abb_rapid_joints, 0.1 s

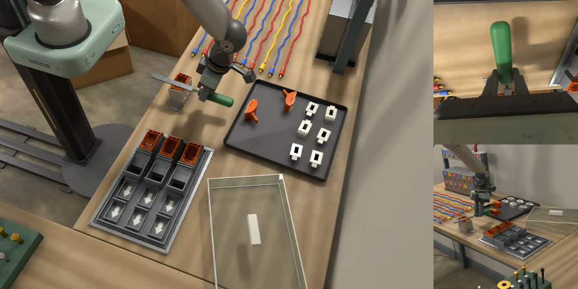R joints 14 42 14 99 -12 57 5, 512 -39 66, -29 0 -96, 0 -100 0, 25. Torso joints 575. Base. Camera 774 -690 814, -19 54 -82, 94 35 2
MoveAbsJ [14.3,42.4,13.7,99.0,-12.0,57.0,5.3], vmax, fine, tool0;
g_MoveTo 25.3;
Set_torso [575.0];
Set_base [0.0,0.0,0.0];

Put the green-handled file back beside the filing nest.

MoveAbsJ [13.3,44.7,13.4,94.3,-11.9,58.2,5.8], vmax, fine, tool0;
g_MoveTo 19.5;
Set_base [0.1,0.0,0.0];
